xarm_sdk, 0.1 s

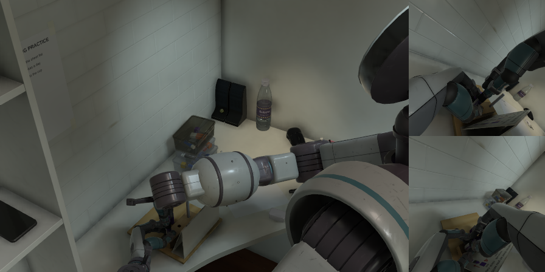R 642 151 127, 3 -1 -100, 79 -61 3, 5, tips 21 44 153, 34 65 154, 9 72 154. L 642 151 66, 6 -95 -32, -100 -6 -1, 10, tips 21 -42 152, 33 -72 154, 9 -73 155. Base. Camera -236 706 1177, 63 -51 -59, -65 -76 -3
right.set_servo_cartesian([642.2, 150.9, 127.0, 178.5, -0.5, 52.3])
right.set_gripper_position(33)
right.move_thumb(21.1, 43.7, 152.7)
right.move_index(33.6, 64.8, 153.7)
right.move_middle(8.7, 72.4, 154.1)
left.set_servo_cartesian([642.1, 151.3, 65.7, -177.4, -71.4, -89.3])
left.set_gripper_position(74)
left.move_thumb(21.2, -41.7, 152.3)
left.move_index(33.3, -71.7, 154.5)
left.move_middle(8.8, -73.1, 154.5)
base.move(0.0, 0.0, 0.0)

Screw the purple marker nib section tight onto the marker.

right.set_servo_cartesian([642.2, 149.3, 126.8, 177.9, 0.0, 51.5])
right.set_gripper_position(0)
right.move_thumb(21.1, 46.7, 151.7)
right.move_index(33.6, 63.8, 152.7)
right.move_middle(8.7, 70.4, 153.1)
left.set_servo_cartesian([642.4, 150.8, 65.4, -177.4, -71.4, -89.2])
left.set_gripper_position(0)
left.move_thumb(22.7, -57.0, 147.5)
left.move_index(32.0, -63.7, 151.4)
left.move_middle(8.2, -64.4, 150.8)
base.move(-0.1, 0.0, 0.0)
